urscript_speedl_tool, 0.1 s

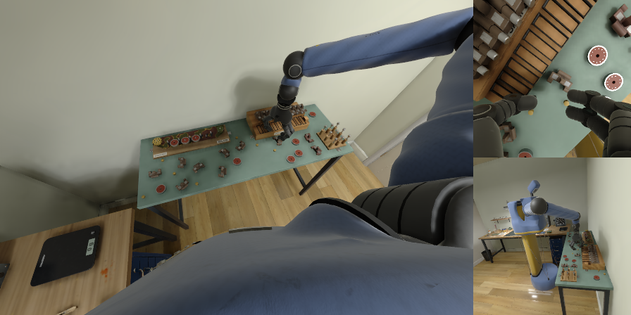R 208 655 576, 0 100 0, 76 0 -65, 47, tips 0 -36 158, 15 34 160, -15 34 160. Base. Head -16 57. Camera 1532, 0 84 54, 100 0 0

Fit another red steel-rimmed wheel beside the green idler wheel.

speedl(in_tool([0.144, 0.181, 0.043, -0.06, 0.01, -0.22]), a=5)
rq_move(177)
set_thumb([0.000, 0.000, 0.000])
set_index([0.000, 0.000, 0.000])
set_middle([0.000, 0.000, 0.000])
set_base([0.000, 0.000, 0.00])
set_head([0.00, 0.00])
